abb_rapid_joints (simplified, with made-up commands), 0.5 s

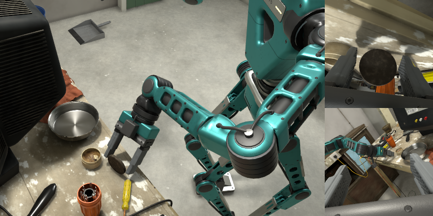R joints 34 42 -7 82 -55 85 -43, 497 -236 255, 13 99 -7, 91 -15 -39, 94. L joints 69 42 -93 104 -147 91 -69, 509 255 29, 46 43 -77, -68 73 0, 67. Torso joints 156. Camera 524 760 721, -15 -70 -70, -99 14 8
T_ROB_R: MoveAbsJ [34.1,41.7,-6.7,81.9,-54.6,85.2,-42.7], v10, fine, tool0;
T_ROB_R: g_MoveTo 94.0;
T_ROB_L: MoveAbsJ [69.1,42.4,-92.6,104.4,-146.6,91.4,-69.0], v10, fine, tool0;
T_ROB_L: g_MoveTo 66.8;
Set_torso [156.3];

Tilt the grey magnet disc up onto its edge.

T_ROB_L: MoveAbsJ [69.1,42.6,-92.6,104.5,-146.6,91.3,-69.1], v10, fine, tool0;
T_ROB_L: g_MoveTo 71.8;
